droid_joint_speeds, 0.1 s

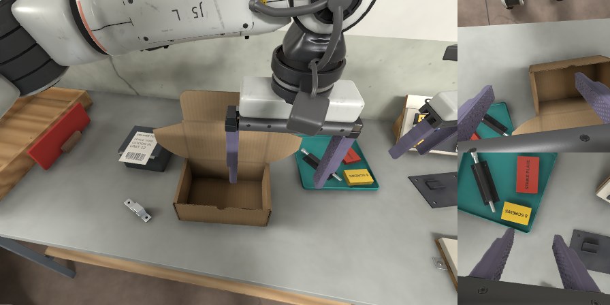R joints 116 60 -123 89 102 -70 10, 526 -383 972, 16 5 -99, 25 -97 -1, 61. L joints 99 4 -81 94 -81 99 -88, 369 -55 1052, 0 0 -100, 0 100 0, 128. Torso joints 387. Base. Head 4 48. Camera 148 6 1354, 66 5 -75, 8 -100 0

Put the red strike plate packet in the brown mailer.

[-0.47, -0.47, 0.17, -0.54, 0.09, 0.40, -0.31, 0.52, 0.00, 0.00, 0.00, 0.00, 0.00, 0.00, 0.00, 0.00, 0.002, 0.000, 0.000, 0.00, 0.00, 0.00]
